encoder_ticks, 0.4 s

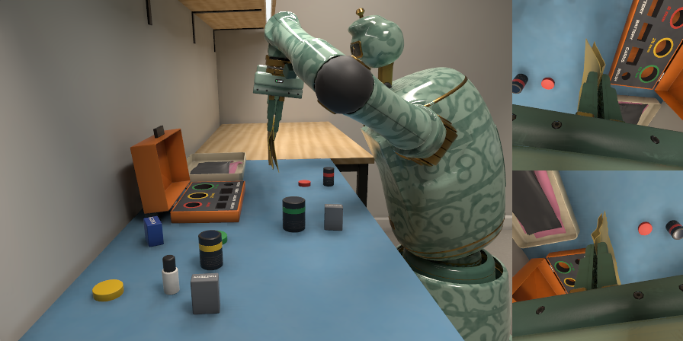R joints 152 17 -88 93 -99 116 -54, 518 -19 986, 13 7 -99, -99 -7 -14, 3. L joints 146 46 -81 113 -114 132 -63, 504 192 968, 14 -3 -99, 99 7 14, 4. Torso joints 70. Base. Camera 454 1095 1087, 10 -96 -24, -100 -10 -3
3777,2244,1043,3110,921,3362,1438,3,3706,2575,1122,3328,756,3553,1327,4,70,0,0,2048

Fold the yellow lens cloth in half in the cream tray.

3790,2381,1009,3183,893,3360,1368,0,3675,2427,1140,3271,730,3503,1436,1,70,0,0,2048
